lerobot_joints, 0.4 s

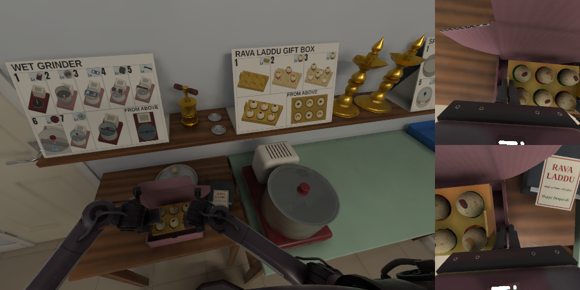R joints 7 9 -47 93 -18 -82 63, 396 20 873, 21 1 -98, 4 -100 0, 5. L joints 2 36 -22 110 -69 -63 103, 417 205 922, 31 1 -95, 4 -100 0, 2. Torso joints 890. Base. Head -9 46. Camera 134 -10 1602, 69 -11 -72, -15 -99 0
{"right_j1.pos": 6.8, "right_j2.pos": 8.6, "right_j3.pos": -46.8, "right_j4.pos": 92.7, "right_j5.pos": -18.3, "right_j6.pos": -81.9, "right_j7.pos": 63.4, "right_grip.pos": 5, "left_j1.pos": 2.0, "left_j2.pos": 36.3, "left_j3.pos": -21.8, "left_j4.pos": 110.3, "left_j5.pos": -68.5, "left_j6.pos": -63.3, "left_j7.pos": 102.5, "left_grip.pos": 2, "t1.pos": 890.2, "forward.pos": 0.0, "left.pos": 0.0, "turn_left.pos": 0.0, "pan.pos": -8.7, "tilt.pos": 45.9}

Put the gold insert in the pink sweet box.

{"right_j1.pos": 6.8, "right_j2.pos": 8.6, "right_j3.pos": -46.7, "right_j4.pos": 92.7, "right_j5.pos": -18.3, "right_j6.pos": -82.0, "right_j7.pos": 63.4, "right_grip.pos": 0, "left_j1.pos": 2.2, "left_j2.pos": 39.7, "left_j3.pos": -31.7, "left_j4.pos": 103.2, "left_j5.pos": -45.8, "left_j6.pos": -58.3, "left_j7.pos": 88.3, "left_grip.pos": 0, "t1.pos": 890.2, "forward.pos": 0.0, "left.pos": -0.1, "turn_left.pos": 0.0, "pan.pos": -8.6, "tilt.pos": 45.9}
